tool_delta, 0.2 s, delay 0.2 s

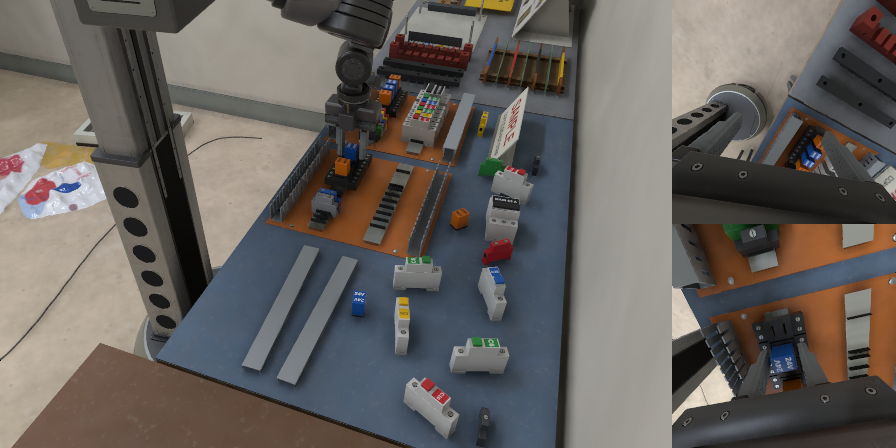R 40 658 996, 0 100 0, 94 0 -34, 39. L 53 540 1420, 0 100 0, 100 0 -8, 110. Base. Camera 712, 0 66 75, 100 -1 0

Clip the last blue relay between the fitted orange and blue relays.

R499501487500500500500 L500500500 B500500500
